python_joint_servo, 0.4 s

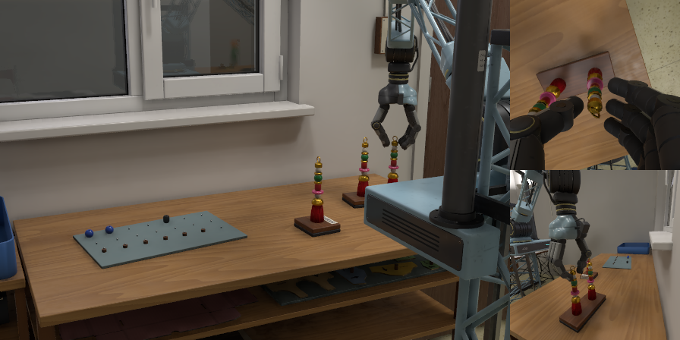R joints 2 42 -27 91 22 54 80, 743 -255 193, 0 0 -100, -46 -89 0, 29, tips 0 -27 176, 30 25 178, 0 25 178, -30 25 178. Torso joints 485. Base. Camera -875 940 629, 88 -39 -26, -41 -91 0
arm.servo_j([0.032, 0.725, -0.480, 1.581, 0.389, 0.934, 1.403])
arm.gripper.move(0.029)
arm.move_thumb(0.000, -0.027, 0.176)
arm.move_index(0.030, 0.025, 0.178)
arm.move_middle(0.000, 0.025, 0.178)
arm.move_ring(-0.030, 0.025, 0.178)
torso.move(0.485)
base.move(0.000, 0.000, 0.000)

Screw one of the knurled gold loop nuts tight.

arm.servo_j([0.161, 0.688, -0.289, 1.586, 0.243, 0.899, 0.734])
arm.gripper.move(0.028)
arm.move_middle(0.000, 0.024, 0.178)
arm.move_ring(-0.030, 0.024, 0.178)
